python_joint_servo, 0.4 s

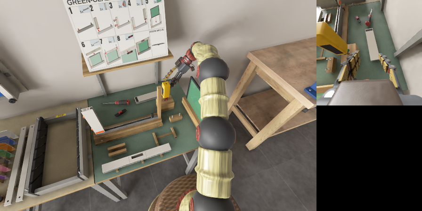R joints 24 57 6 53 36 83 -119, 767 -150 136, 1 64 -77, 100 -8 -5, 65. Torso joints 162. Base. Head -19 52. Camera 52 163 867, 58 -20 -79, -32 -95 0
arm.servo_j([0.421, 0.999, 0.104, 0.919, 0.635, 1.456, -2.082])
arm.gripper.move(0.065)
torso.move(0.162)
base.move(0.000, 0.000, 0.000)
head.move(-0.330, 0.900)

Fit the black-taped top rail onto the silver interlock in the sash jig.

arm.servo_j([0.356, 1.103, 0.130, 0.854, 0.656, 1.389, -2.198])
